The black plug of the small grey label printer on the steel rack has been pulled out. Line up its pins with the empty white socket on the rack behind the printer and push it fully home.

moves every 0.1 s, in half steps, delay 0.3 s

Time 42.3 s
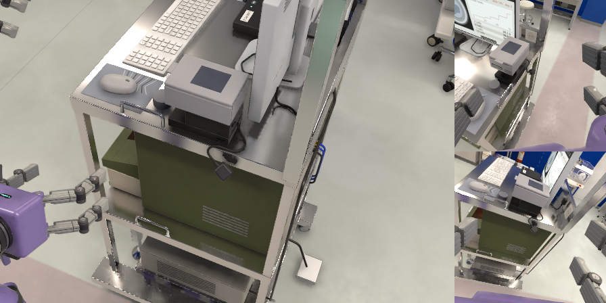C551 R450680380542535583591482462128e449730292 L417658465589545500514472405128e340678531

hold
R503502503503500506500
R510508507506500514500
R522514515511498524500
R529520521516498536500
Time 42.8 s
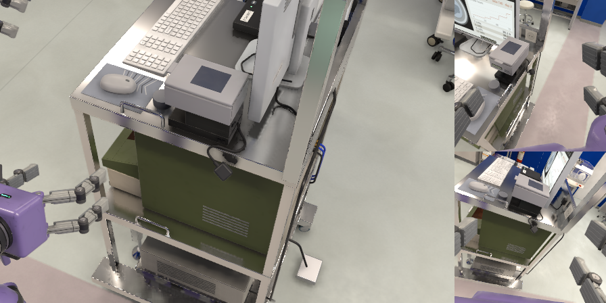C551 R450680380542535584591484462128e449730292 L417658465589545500514472405128e340678531

R535526527519498547500
R540532531524498554500
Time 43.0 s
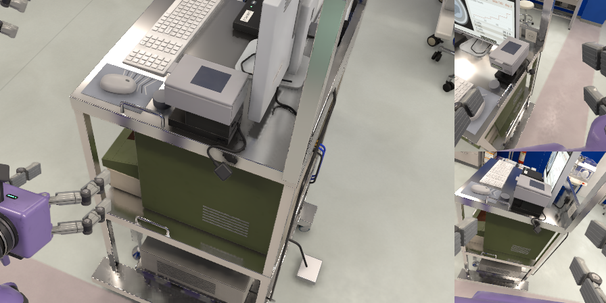C551 R452682382538536585592493462128e448733292 L417658465589545500514472405128e340678531

R542534534526498557500
R542536534526500557500
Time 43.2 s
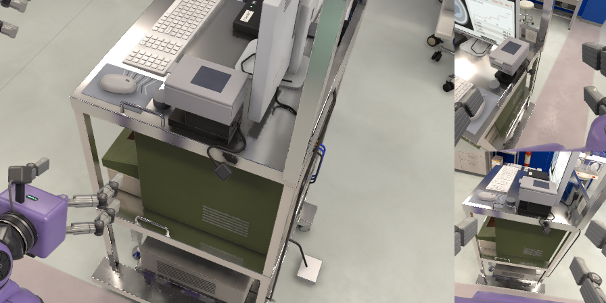C551 R456684385531536588592512463128e447737292 L417658465589545500514472405128e340678531

R541538535524500557500
R538540535524500557500
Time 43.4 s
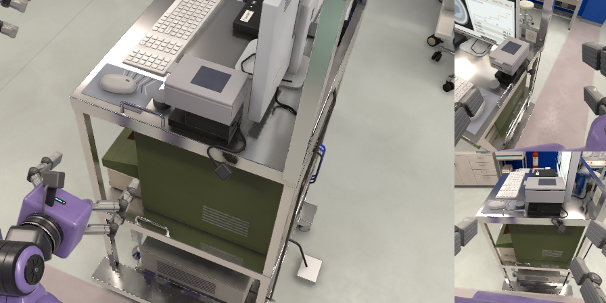C551 R460688389522533592587536466128e445742292 L417658465589545500514472405128e340678531

R537542537526502557500
R536544538526502557500
